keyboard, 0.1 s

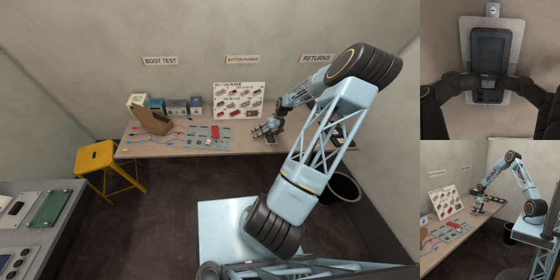R 452 813 689, -1 100 -1, -100 -1 -4, 29, tips 0 -29 158, 30 120 161, 0 24 160, -30 122 159. Camera 1638, 0 79 61, 100 0 0

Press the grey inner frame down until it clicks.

> f3 x1 middle 0 3 0
